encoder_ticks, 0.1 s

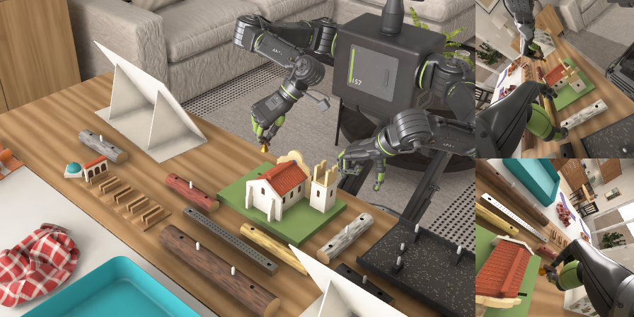R joints 108 14 -94 92 68 -103 81, 546 -60 962, -6 -27 -96, 97 -25 1, 2, tips 15 34 124, 16 56 125, 6 45 63, -10 43 56, -22 42 50. L joints 89 45 -61 71 113 -96 -58, 543 242 982, 1 0 -100, 0 100 0, 67, tips 15 -6 124, 23 -88 125, 7 -88 125, -10 -40 66, -21 -39 60. Torso joints 302. Base. Camera 1523 765 1789, -60 -56 -57, -69 73 0
3277,2211,978,3091,2819,878,2974,2,15,34,124,16,56,125,6,45,63,-10,43,56,-22,42,50,3058,2565,1348,2858,3331,952,1391,67,15,-6,124,23,-88,125,7,-88,125,-10,-40,66,-21,-39,60,302,0,0,2048

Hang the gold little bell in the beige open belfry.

3289,2136,1009,3070,2834,854,2975,0,16,45,121,18,46,122,6,44,63,-10,44,56,-22,42,50,3058,2564,1348,2858,3331,952,1391,67,15,-5,124,23,-87,125,7,-89,125,-10,-40,66,-21,-39,59,302,0,0,2048
